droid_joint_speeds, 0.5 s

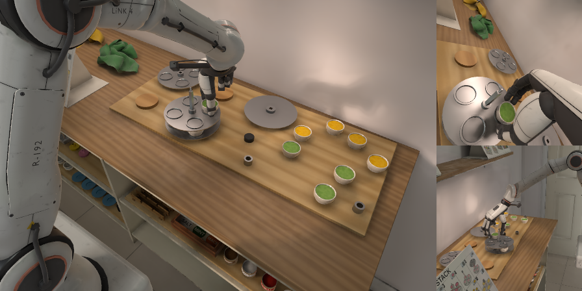R joints 1 23 102 35 39 -85, 684 97 943, 1 0 -100, 76 65 0, 61, tips 21 25 177, 34 107 178, 9 108 178, -14 58 87, -31 56 82. Torso joints 505. Base. Camera 55 -348 1514, 60 39 -70, 55 -83 1

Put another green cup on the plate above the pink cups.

[0.20, -0.08, -0.14, -0.23, 0.36, -0.08, 0.55, 0.000, 0.000, 0.000, 0.000, 0.000, 0.000, 0.000, 0.000, 0.000, 0.000, 0.000, 0.010, 0.001, 0.000, 0.004, 0.000, 0.000, 0.000, 0.000]
